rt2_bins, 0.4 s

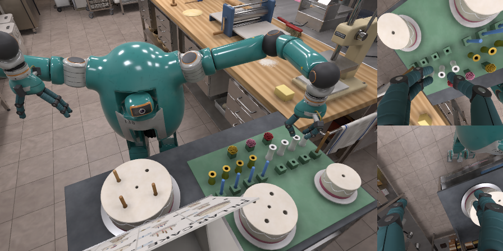R 261 -278 297, 0 0 -100, 0 100 0, 126, tips 0 -75 146, 12 74 147, -12 74 147. L 352 579 206, -1 5 -100, -17 -98 -4, 26, tips 0 22 146, 12 -21 147, -12 -21 147. Base. Camera 854 168 786, -71 4 -71, 8 100 -2

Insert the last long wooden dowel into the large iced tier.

0 128 128 128 128 128 128 0 128 128 128 128 128 128 128 128 128 110 201 123 127 128 137 202 128 128 128 128 128 128 128 128 128 128 128 128
